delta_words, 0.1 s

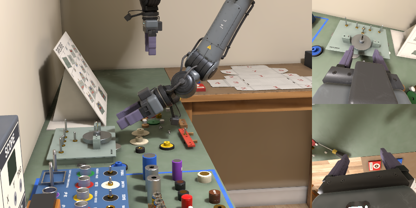R -28 346 2019, -1 100 -3, -14 3 99, 94. L -106 448 1423, -88 48 -8, -9 0 100, 60. Base. Camera 526, 0 27 96, 100 2 0

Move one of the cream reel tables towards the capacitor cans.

R left 1 tipaway 0 L right 8 down 3 away 5 tipaway 2 tipright 14 close 26 B500500500
